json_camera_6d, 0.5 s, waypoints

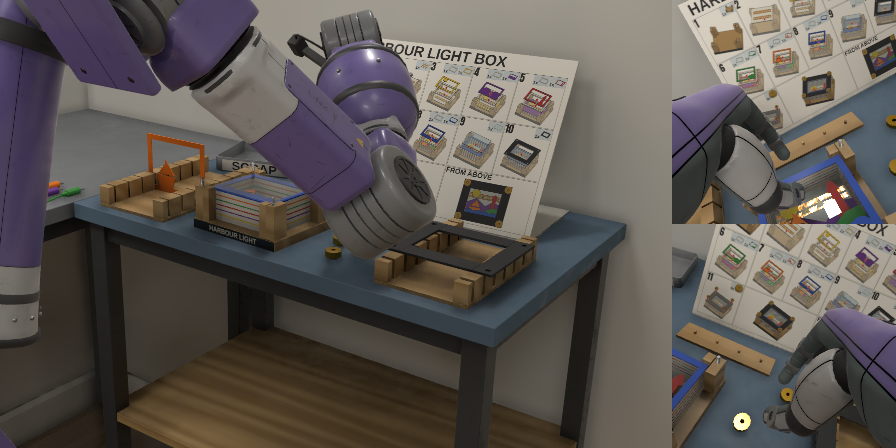R 25 -99 1336, -22 85 47, 58 -27 77, 14, tips 16 26 125, 15 67 125, 6 43 74, -10 40 66. L -107 -138 1431, 19 96 20, -63 28 -73, 15, tips 15 -25 124, 15 -67 125, 6 -43 74, -10 -40 66. Base. Camera 503, 2 -94 -34
{"right": {"position": [0.025, -0.099, 1.336], "rotation": [-0.785, -0.444, 0.432, 0.578, -0.275, 0.768], "gripper": 0.014, "thumb": [0.016, 0.026, 0.125], "index": [0.015, 0.067, 0.125], "middle": [0.006, 0.043, 0.074], "ring": [-0.010, 0.040, 0.066]}, "left": {"position": [-0.107, -0.138, 1.431], "rotation": [0.755, -0.017, -0.655, -0.626, 0.276, -0.729], "gripper": 0.015, "thumb": [0.015, -0.025, 0.124], "index": [0.015, -0.067, 0.125], "middle": [0.006, -0.043, 0.074], "ring": [-0.010, -0.040, 0.066]}, "base": [0.000, 0.000, 0.000]}

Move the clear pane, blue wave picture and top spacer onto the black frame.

{"right": {"position": [-0.052, -0.069, 1.393], "rotation": [-0.779, -0.451, 0.435, 0.585, -0.275, 0.762], "gripper": 0.014, "thumb": [0.015, 0.025, 0.125], "index": [0.015, 0.068, 0.125], "middle": [0.006, 0.043, 0.074], "ring": [-0.010, 0.041, 0.066]}, "left": {"position": [-0.176, -0.107, 1.485], "rotation": [0.749, -0.015, -0.662, -0.634, 0.273, -0.724], "gripper": 0.015, "thumb": [0.015, -0.026, 0.124], "index": [0.015, -0.068, 0.125], "middle": [0.006, -0.043, 0.075], "ring": [-0.010, -0.040, 0.066]}, "base": [0.000, 0.000, 0.000]}
